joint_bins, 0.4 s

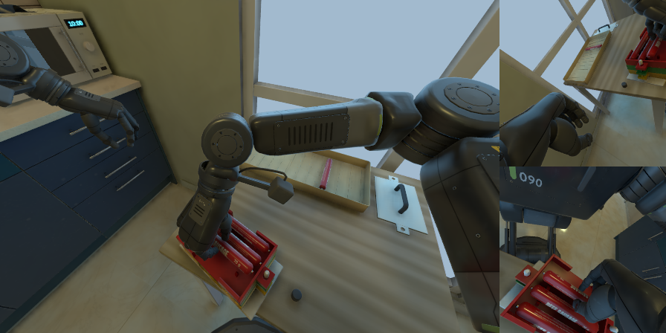R joints 115 15 -94 109 126 -68 -52, 312 46 911, 12 -12 -98, -74 65 -17, 7, tips 15 31 124, 15 62 125, 7 45 63, -10 43 57, -22 42 52. L joints 95 53 -59 75 107 -91 -43, 553 303 991, -1 0 -100, -36 93 0, 18, tips 15 -30 125, 21 -63 126, 4 -63 125, -13 -63 122, -28 -65 109. Torso joints 186. Base. Head -3 35. Camera 161 -3 1272, 71 -5 -70, -6 -100 1

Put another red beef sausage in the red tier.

121 128 124 129 121 133 128 0 128 128 128 129 127 128 128 128 127 128 128 127 128 128 128 128 128 128 128 128 128 128 46 128 128 128 128 128 128 128 128 128 128 128 128 128 128 128 128 128 128 128 128 128
